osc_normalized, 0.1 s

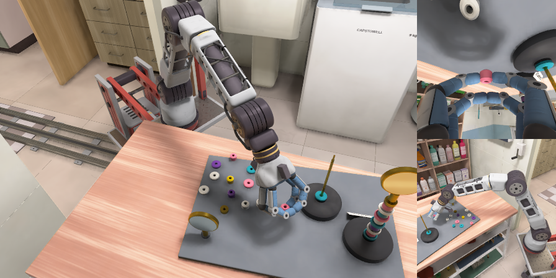R 1051 -158 931, 62 -7 -78, 12 99 0, 15, tips 18 -15 131, 18 15 131, -18 6 128, -18 -6 128. Base. Camera 1261 -529 1607, -57 41 -71, 64 76 -7

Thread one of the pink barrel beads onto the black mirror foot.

[0.014, 0.051, 0.135, 0.000, 0.001, 0.013, 1.00, 0.000, 0.000, 0.000, 0.000, 0.000, 0.000, 0.000, 0.000, 0.000, 0.000, 0.000, 0.000, 0.000, 0.000, 0.000]
